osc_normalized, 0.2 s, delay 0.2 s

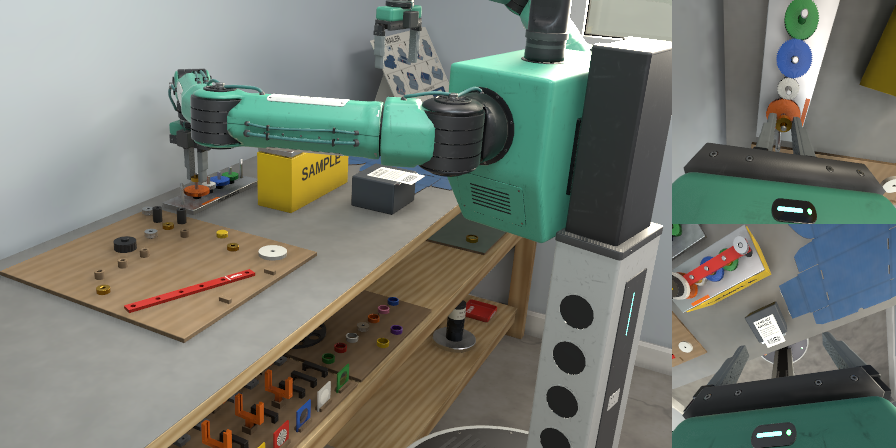R 488 -112 1185, 0 0 -100, 0 -100 0, 110. L 739 282 929, 0 -1 -100, -97 -24 0, 23. Base. Camera -630 1278 1496, 63 -68 -38, -72 -69 3

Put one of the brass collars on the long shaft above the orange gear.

[0.000, 0.000, 0.000, 0.000, 0.000, 0.000, -1.00, 0.002, 0.001, -0.028, 0.000, 0.000, 0.000, 0.99, 0.000, 0.000, 0.000]
